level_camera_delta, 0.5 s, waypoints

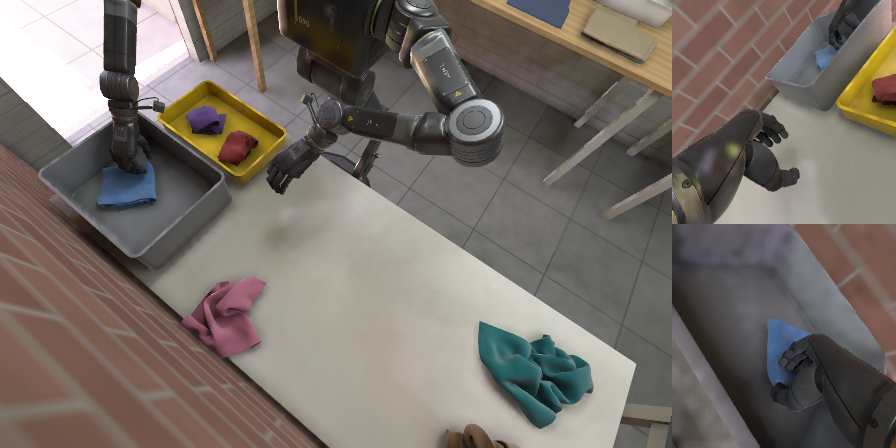R -518 848 583, 1 100 5, -19 5 -98, 33, tips 15 23 124, 21 71 125, 4 71 125, -13 72 122, -27 74 109. L -80 744 480, -13 99 -7, 85 15 50, 50, tips 15 -14 124, 21 -79 125, 4 -79 125, -13 -80 122, -27 -82 110. Base. Camera 892, 6 90 42, 100 -7 0

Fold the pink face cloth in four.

R501466502499503501506t501497500i500503500m500503500r500503500l500503500 L500500500500500500501t500500500i500500500m500500500r500500500l500500500 B500500500
